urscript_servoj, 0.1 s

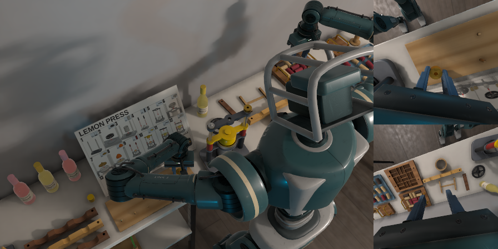R joints 124 72 -114 110 102 -95 41, 401 -361 332, 0 0 -100, 9 100 0, 50. L joints 72 49 -108 112 65 -66 39, 363 203 43, 0 0 -100, 53 85 0, 29. Torso joints 482. Base. Camera -243 536 1321, 50 -30 -81, -53 -85 -1
servoj([2.1641, 1.2640, -1.9970, 1.9168, 1.7788, -1.6500, 0.7097]) # right
rq_move(139) # right
servoj([1.2496, 0.8535, -1.8930, 1.9501, 1.1304, -1.1507, 0.6743]) # left
rq_move(188) # left
set_torso([0.482])
set_base([0.000, 0.000, 0.0000])

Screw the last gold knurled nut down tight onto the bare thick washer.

servoj([1.3360, 0.8710, -1.8793, 2.0262, 1.1995, -1.2169, 0.6929]) # left
rq_move(214) # left
set_base([0.000, 0.000, -0.0001])
